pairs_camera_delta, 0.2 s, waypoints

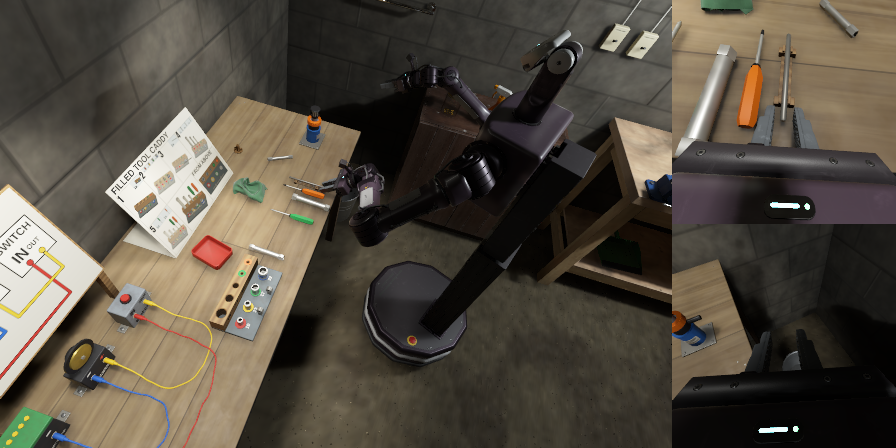R 215 -600 1593, -72 -12 69, 62 -57 54, 30. L -46 -146 1467, -81 15 57, 27 -75 60, 23. Base. Camera 1100, 13 -60 -79

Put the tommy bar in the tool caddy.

R: position x=+0 y=+0 z=+1 rotation rx=+0.0 ry=-0.1 rz=+0.1 | L: position x=+0 y=+1 z=+0 rotation rx=-0.6 ry=+0.0 rz=+0.3 grip=-23 | base forward=+1 left=+0 turn_left=+0.0
